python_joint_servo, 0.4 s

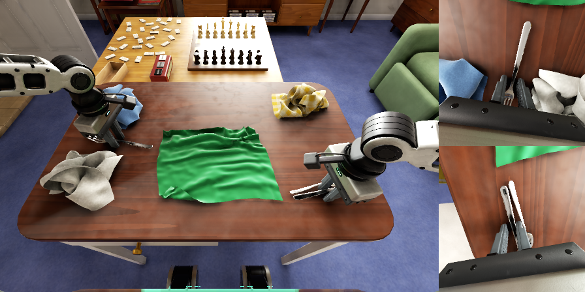R joints 61 70 -88 130 66 -78 -36, 300 -253 814, 0 0 -100, 99 16 0, 18. L joints 94 51 -120 92 92 -63 -60, 458 290 813, 0 0 -100, -98 17 0, 22. Torso joints 398. Base. Head 0 54. Camera 113 0 1261, 58 0 -81, 0 -100 0
right.servo_j([1.063, 1.215, -1.534, 2.273, 1.147, -1.357, -0.635])
right.gripper.move(0.018)
left.servo_j([1.632, 0.889, -2.094, 1.614, 1.598, -1.095, -1.039])
left.gripper.move(0.022)
torso.move(0.398)
base.move(0.000, 0.000, 0.000)
head.move(0.000, 0.948)

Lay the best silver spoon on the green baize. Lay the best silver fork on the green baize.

right.gripper.move(0.005)
left.gripper.move(0.008)
